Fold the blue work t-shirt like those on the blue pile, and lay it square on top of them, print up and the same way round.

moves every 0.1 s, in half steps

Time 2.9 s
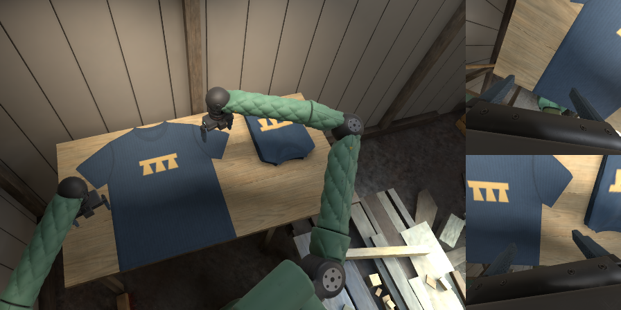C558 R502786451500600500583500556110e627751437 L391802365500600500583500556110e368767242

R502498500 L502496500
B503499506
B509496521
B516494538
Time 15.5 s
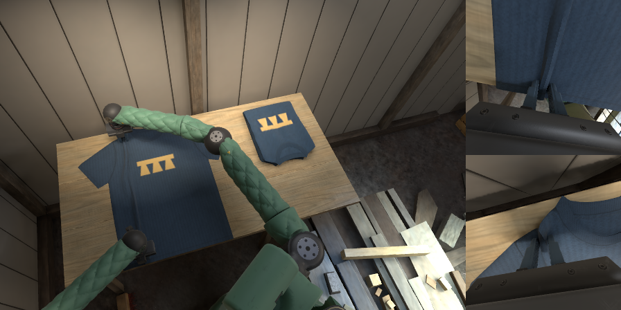C558 R386856486500600500595500530016e506788443 L433856341500600500595500531017e367783236

hold
R504504499
hold
R504502499500500500496 L502502500500500500496
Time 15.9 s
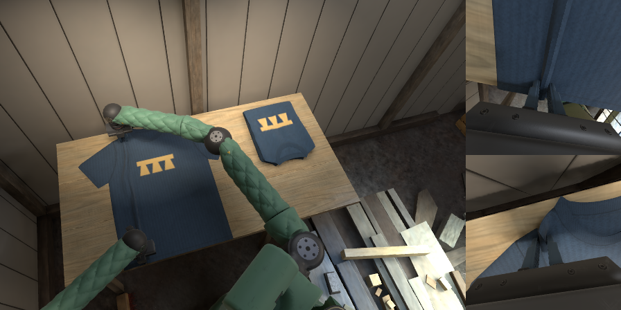C558 R386856486500600500595500530013e506788443 L433856341500600500595500530013e367783236

hold
hold
R502504500
R504504499500500500496 L502502500500500502496
hold
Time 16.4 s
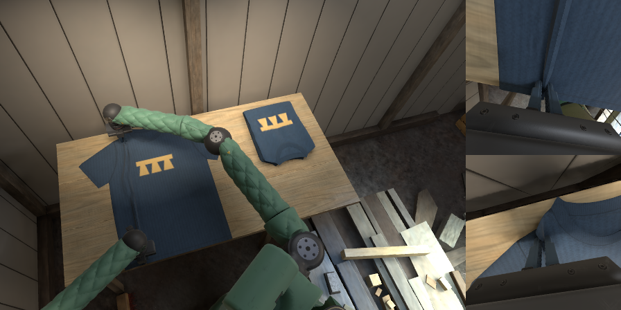C558 R386856486500600500595500530008e506788443 L433856341500600500595500530009e367783236

R504502501 L504502499500500500500
hold
R504504501500500500497 L502502500500500500497
hold
R504502501500500502503 L502502500500500500503
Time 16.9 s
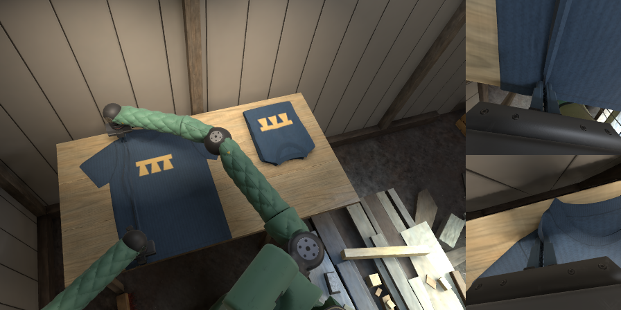C558 R386856486500600500595500530004e506788443 L433856341500600501595500530004e367783236

hold
R504498499500500500500 L502498500
hold
hold
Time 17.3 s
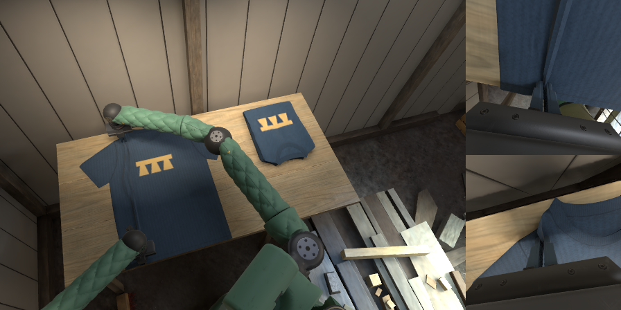C558 R386856486500600500595500530005e507788443 L433856341500600500595500530005e367783236

hold
hold
R504498499500500500495 L502498501500500500495
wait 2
L504498499
hold
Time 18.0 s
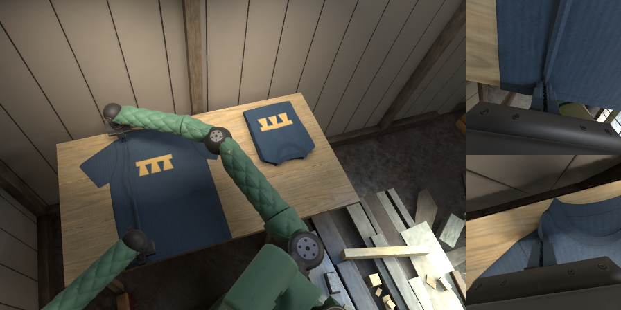C558 R386856486500600500595500530004e507787444 L433856341500600501595500530003e367783236

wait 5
R504496499 L502496500
R504486499e475508483 L502486500e499494504
R504472499e473494484 L502472500e499480506
R504458499e473482484 L504460499e499470506
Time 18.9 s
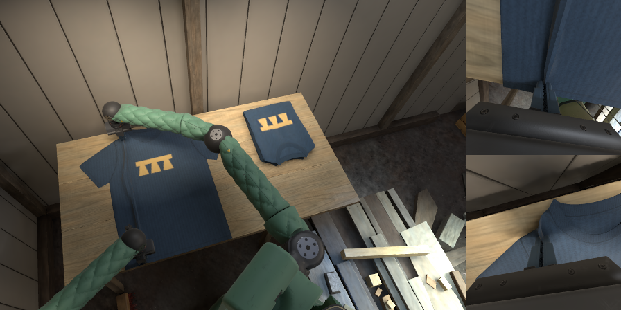C558 R386852486500600500595500530004e507785444 L433852341500600500595500530003e367780236

R504452499e475480483 L504454499e499468504
R504454499e473482484 L502456500e499468504
R502460500e473484484 L502460501e499468506
R502462500e473484484 L502460501e498468507
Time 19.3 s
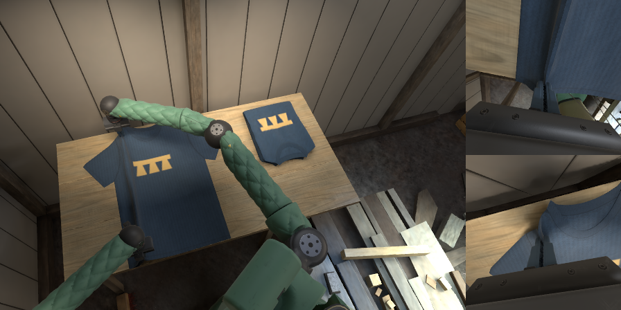C558 R386843486500600500595500530004e507776444 L433843341500600501595500530003e367771235

R504458499e473480484 L502458500e498466507
R504454499e475474483 L504454499e499464504
R504456499e473478482 L504456499e499466506
R504458499e473482482 L504460499e499468504
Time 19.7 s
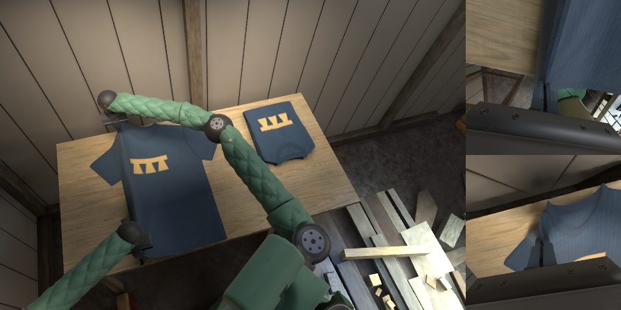C558 R386834485500600500595500530004e507767444 L433834341500600501595500530003e367762235

R504464499e473488484 L502466500e499474506
R504464499e473486484 L502464500e498472507
R504460499e473480482 L502458500e499466506
R504456499e473480482 L504458499e499468506
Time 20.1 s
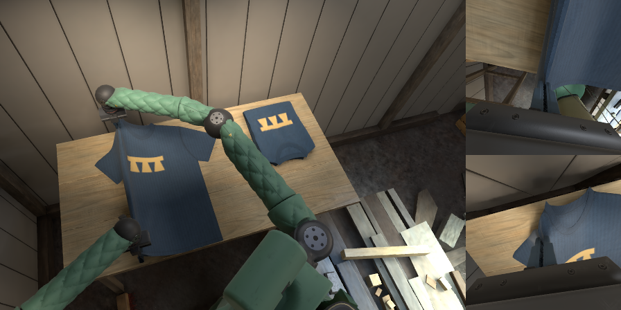C558 R386826486500600500595500530004e507759444 L433826341500600500595500530003e367754235

R504462499e471488482 L504464499e498474507
R504462501e471486482 L502462501e498468507
R504466499e471486482 L502466501e498470507
R504478499e471496482 L504478499e498482507
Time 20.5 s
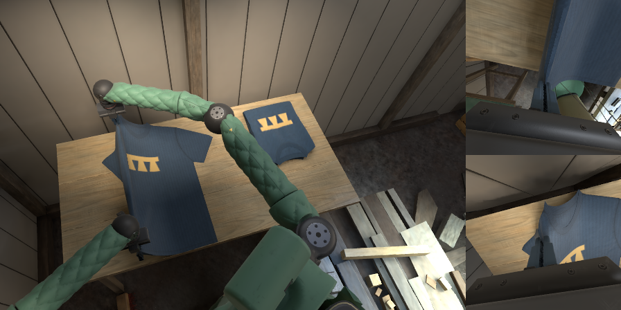C558 R386819485500600500595500530004e507751444 L433819341500600501595500530003e367747236

hold
hold
hold
hold
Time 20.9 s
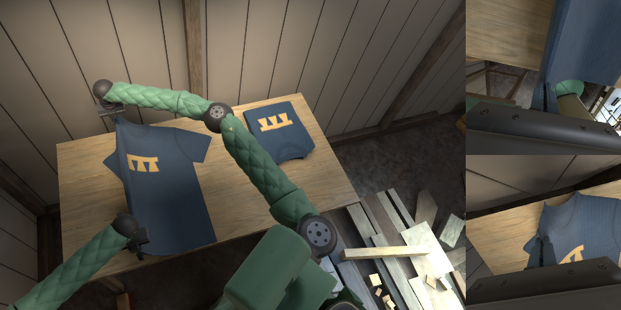C558 R386819486500600500595500530004e507750444 L433819341500600500595500530003e367745236

hold
hold
hold
hold
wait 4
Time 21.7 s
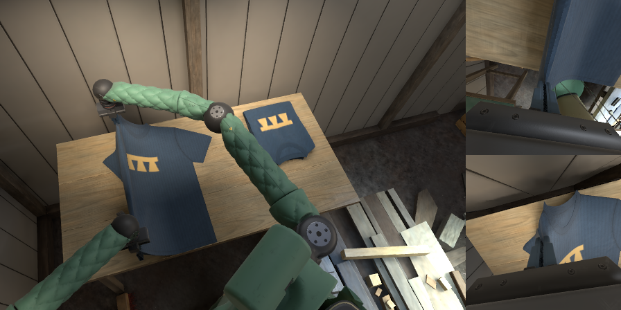C558 R386819485500600500595500530004e507750444 L433819341500600501595500530003e367745236

R502490500500500502500 L500490500499500502500
R500482498499500504500 L498482499499500504500
R497476497499500506500 L497478497499500506500
R497476497498500507500 L497476497498500507500
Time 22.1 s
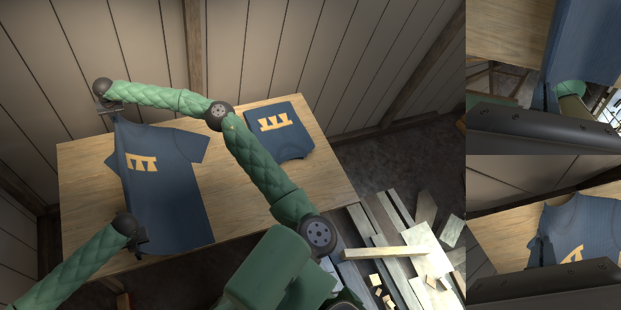C558 R385816485497600499595503530004e508749444 L432816341497600500595503530003e367744236

R497474497498500507500 L497474497498500507500
R495472497498500507500 L493472498498500507500
R495470497498500509500 L493470498496500509500
R493468498498500509500 L493468496496500509500
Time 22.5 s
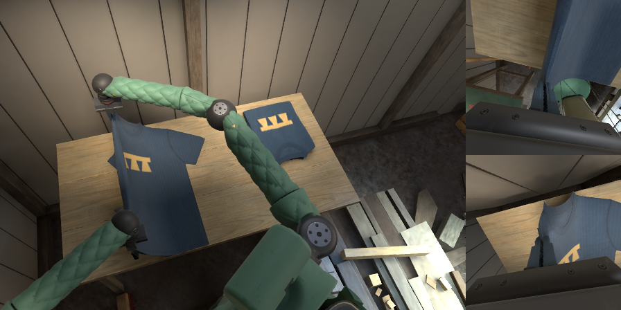C558 R384811484492600498595508530004e509747445 L430811340492600498595508530003e367740237

R493466498496500509500 L493466498496500509500
R492464494497500511500 L493464496496500509500e504476509
R493462496498500511500 L493462496497500511500
R493460496497500511500 L491460496497500511500
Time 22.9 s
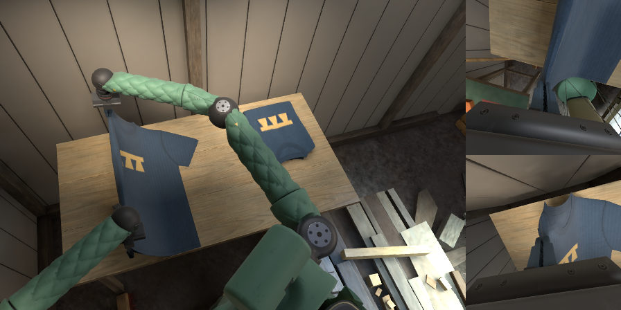C558 R381803484484599495594516530004e511745446 L427803339484599495594517530003e369734237

R491460496497500511500 L491462496497500511500
R489458497497500511500 L490460494497500511500
R488458495497500513500 L488458495497500513500
R490458494497500513500 L489456497495500514500
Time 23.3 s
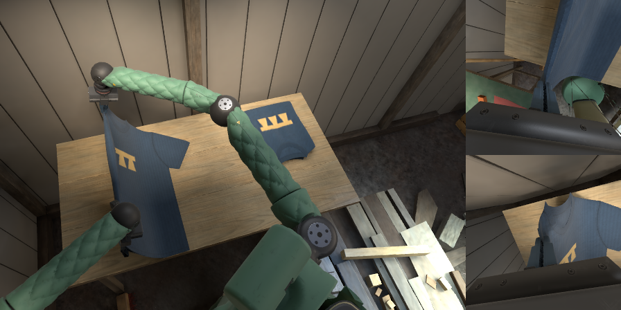C558 R378795483476597493592525529004e513743446 L424794338475597493592526529003e370729237

R491454496497500513500 L491454496495500514500
R491452496495500514500 L490454494495500514500e506472507
R490452494495500514500 L488454493495500512500
R488452495497500513500 L488452495495500514500
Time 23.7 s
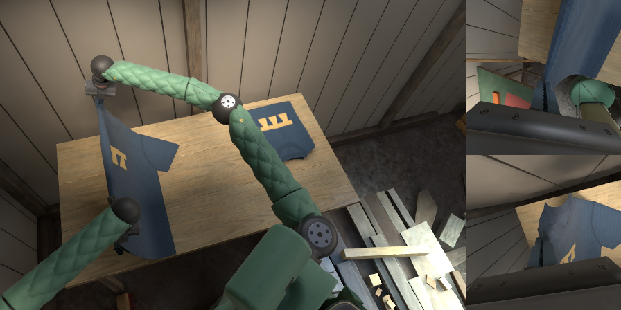C558 R375786482468594490590534528004e514741447 L422786337468594490590534528003e372722238

R488454495497500513500 L488452495495500514500
R488452495495500514500 L488452495497500513500e516458504
R488452495495500514500 L489452497497500513500e523438501
R488448495496500516500 L490448494496500516500e527432502
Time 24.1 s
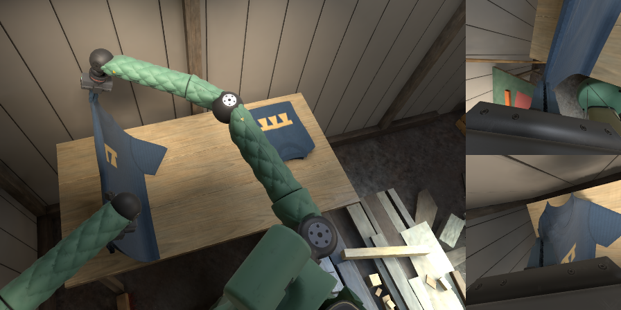C558 R371775481458590486586544527003e515739447 L418775336458590487586544527003e375712237

R490448494496500516500 L490450494495498514500e529434501
R490452494497500513500 L488452495495498514500e531436501
R486452495497500513500 L488450495495500514500e533438500
R486452495496500516500 L488450495495500514500e535438500
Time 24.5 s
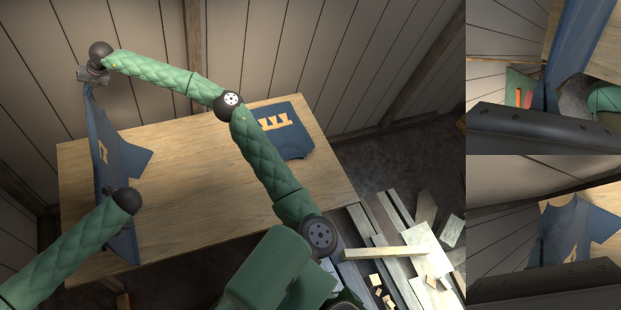C558 R368765480449585484581553526003e515737447 L415765335449585484580553526003e383697235

R488452493496500516500 L488452495495500514500e533442502
R490450494497500513500 L491452496495500514500e524458504
R491450496497500513500 L491452496497500513500e519470503
R490454494497500513500 L488454495497500513500e525464502
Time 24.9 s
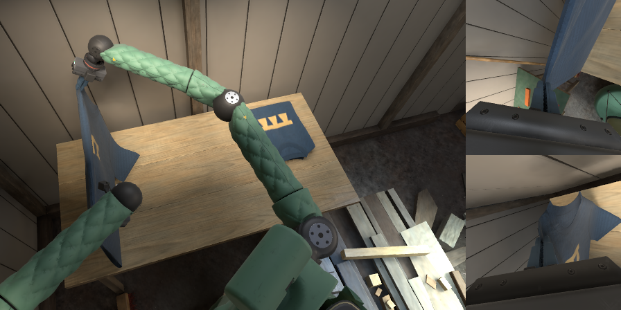C558 R365755479442579481575561524003e515735447 L411755334441579482575561524003e390686233

R490456494497500513500 L488454495495500514500e533454502
R491452496495500514500 L491454496495500514500e528462505
R493454498495500514500 L493454496495500514500e516478506
R491456496497500513500 L493454496497500513500e510486506
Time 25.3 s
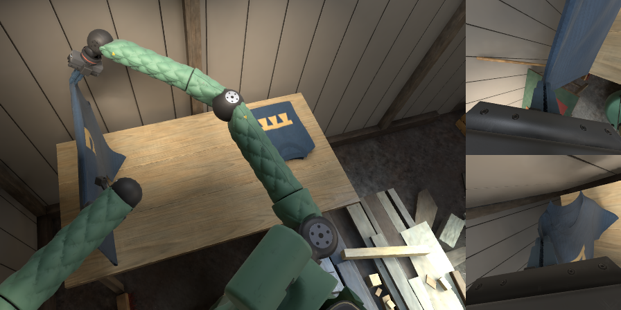C558 R362746478435573479569569522003e515734446 L408746333434572479569569522003e397677231

R490460494497500511500 L491458496497500511500e508488506
R492460494497500511500 L491460496497500511500e508488508
R495460497497500511500 L493460496497500511500e506490509
R495462497498500511500 L495462495497500511500e506492509
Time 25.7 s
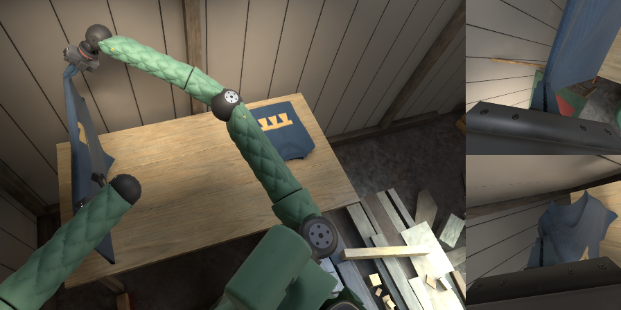C558 R360739477430568477564574521003e514733445 L406738332429567478564574520003e400674229

R495462497498502511500 L495464495496498509500e506492509
R495464495497502511500 L495466495496498509500e504492509
R497468495496500509500 L495468497498500509500e502492510
R495470495498500509500 L495470497498500509500e502494510
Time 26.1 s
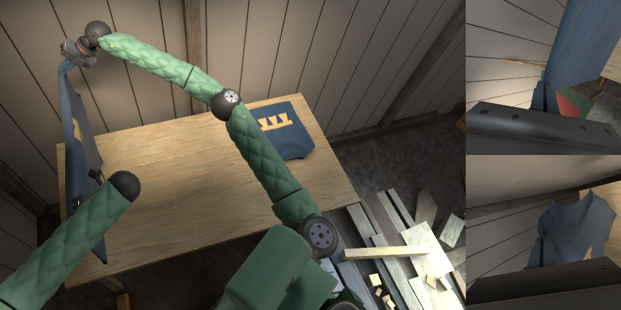C558 R357731476425562476559579519003e513732444 L404731331425562476559579519003e403671228

R495472497498500509500 L497472497498500509500e503496512
R498474499498500507500 L498474499498500507500e503496512
R500476498499500506500 L498476499498500507500
R501478496499500506500 L500480498498500507500
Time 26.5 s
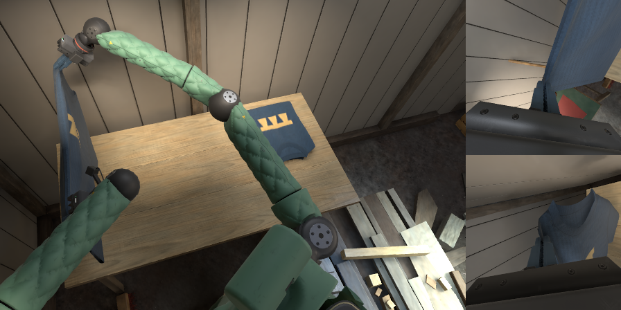C558 R356726476422558475555581518003e512731443 L402726331422558475555582518003e404670227

R503486497 L504486499
L504492499
hold
hold
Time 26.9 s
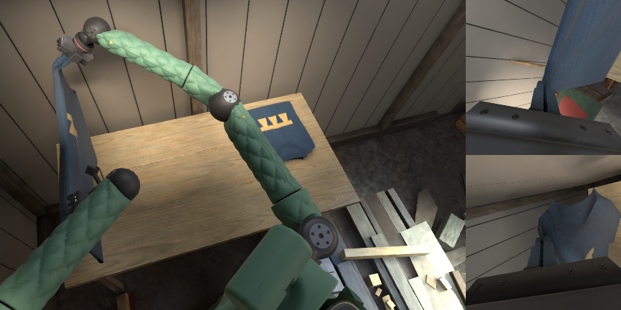C558 R355726476422557475554582518003e512731443 L402725331422557475554582517003e405669227

hold
R506494501
R506494501 L506496501
L508496500
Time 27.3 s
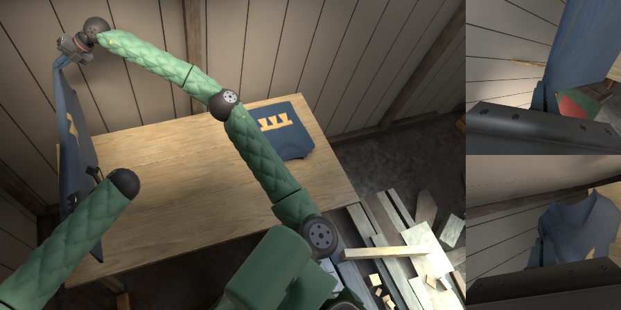C558 R356725476422557475554582518003e512731443 L402725331422557475554582517003e405669227

hold
hold
hold
hold
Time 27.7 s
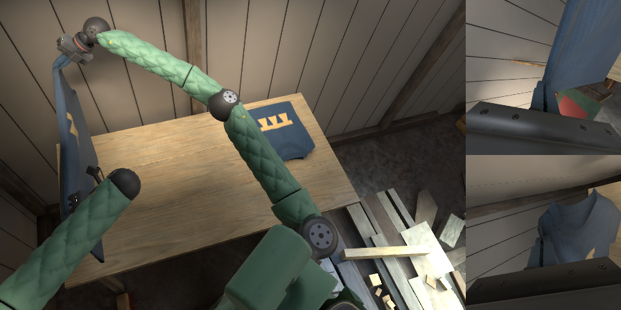C558 R355725476422557475554582518003e512731443 L403725331422557475554582517003e405669227

hold
hold
hold
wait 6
R511502502 L511502502
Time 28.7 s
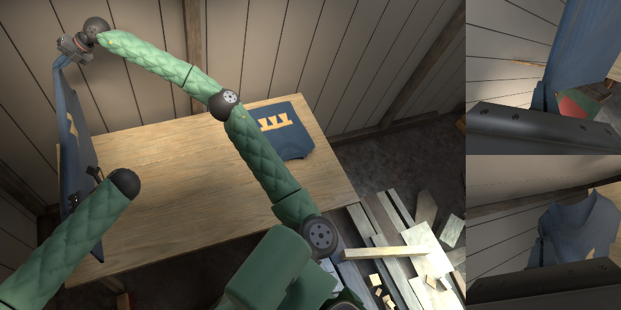C558 R356725476422557475554582518003e512731443 L403725331422557475554582518003e405669227

R519508503500500500500 L517508504500500500500
R524510506 L522510507
R524512506500500500500 L524512506
R524514506 L524514504500500498500
